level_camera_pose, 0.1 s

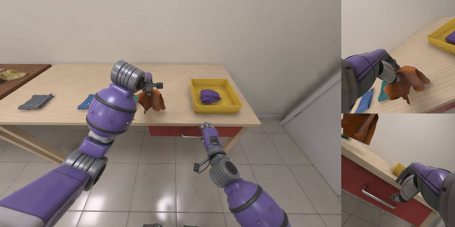R 158 493 307, 0 78 62, 1 -62 78, 38, tips 15 20 124, 21 73 125, 4 73 125, -12 74 122. L -97 328 430, 1 97 24, 0 24 -97, 3, tips 15 -38 124, 21 -55 126, 4 -55 125, -13 -50 122. Base. Head 0 48. Camera 1291, 0 74 67, 100 0 0
R540623327500578562501438578038t500500500i500500500m500500500r500500500 L476582358501597524500524403003t500500500i500500500m500500500r500500500 B500500500 E500500

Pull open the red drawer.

R536631327500574568501432574036t500501500m500499500r500499500 L476582358501597524500524403001t500498499i500502499m500501500r501500499
